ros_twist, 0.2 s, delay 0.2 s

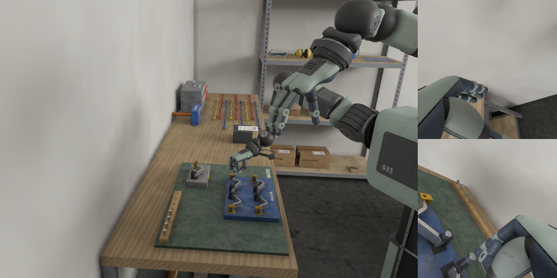R 332 -541 964, 34 6 -94, 94 -9 34, 0, tips 18 37 67, 15 38 104, 5 37 63, -8 34 56. L 567 59 1415, 0 0 -100, -100 0 0, 81, tips 13 10 103, 18 -89 104, 3 -89 105, -11 -90 102. Base. Camera 951 507 1613, -40 -84 -38, -90 43 2

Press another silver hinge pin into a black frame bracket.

right_twist: {linear: {x: -0.002, y: 0.000, z: -0.022}, angular: {x: 0.00, y: 0.00, z: 0.00}}
right_gripper: {position: 0.000}
right_thumb: {thumb_x: 0.000, thumb_y: 0.000, thumb_z: 0.000}
right_index: {index_x: 0.000, index_y: 0.000, index_z: 0.000}
right_middle: {middle_x: 0.000, middle_y: 0.000, middle_z: 0.000}
right_ring: {ring_x: 0.000, ring_y: 0.000, ring_z: 0.000}
left_twist: {linear: {x: 0.001, y: -0.002, z: 0.000}, angular: {x: 0.00, y: 0.00, z: 0.00}}
left_gripper: {position: 0.081}
left_thumb: {thumb_x: 0.000, thumb_y: 0.000, thumb_z: 0.000}
left_index: {index_x: 0.000, index_y: 0.000, index_z: 0.000}
left_middle: {middle_x: 0.000, middle_y: 0.000, middle_z: 0.000}
left_ring: {ring_x: 0.000, ring_y: 0.000, ring_z: 0.000}
cmd_vel: {linear: {x: 0.000, y: 0.000}, angular: {z: 0.00}}
